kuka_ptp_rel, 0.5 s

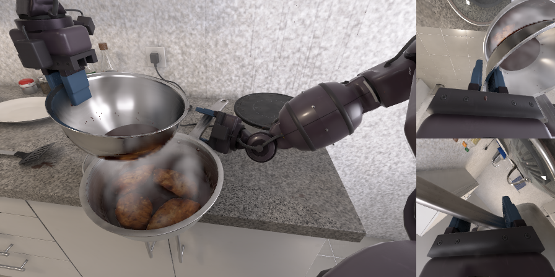R joints 69 92 -93 122 -71 -47 -81, 599 -326 1040, 89 45 7, -21 54 -82, 62. L joints 115 31 -77 78 -71 93 -158, 611 -79 1186, -3 -1 -100, -78 -63 3, 15. Torso joints 216. Camera 191 -53 1342, 65 -49 -58, -60 -80 0

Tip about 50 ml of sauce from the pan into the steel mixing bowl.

R: PTP_REL {A1 -0.03, A2 0.03, A3 0.00, A4 -0.01, A5 -0.07, A6 -0.01, A7 0.08}
R: GRIP(52.5)
L: PTP_REL {A1 4.58, A2 -1.17, A3 -3.62, A4 2.16, A5 -6.27, A6 2.13, A7 2.97}
L: GRIP(0.0)
